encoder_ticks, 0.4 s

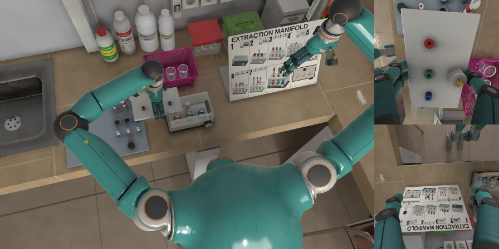R joints 133 94 -75 103 121 -115 -44, 386 -333 386, 0 1 -100, 0 100 1, 126, tips 0 -75 146, 12 74 147, -12 74 147. L joints 113 64 -84 105 -81 84 65, 490 161 150, 4 3 -100, 100 0 4, 104, tips 0 62 146, 12 -59 147, -12 -59 147. Torso joints 434. Base. Camera -47 169 1156, 38 -10 -92, -23 -97 1
3562,3116,1197,3216,3429,737,1542,126,0,-75,146,12,74,147,-12,74,147,3328,2771,1095,3245,1127,3004,2792,104,0,62,146,12,-59,147,-12,-59,147,434,0,0,2048

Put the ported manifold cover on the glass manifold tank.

3561,3116,1197,3217,3429,738,1542,126,0,-75,146,12,74,147,-12,74,147,3366,2609,1096,3209,1126,3006,2923,89,0,38,147,12,-41,148,-12,-40,148,434,0,0,2048
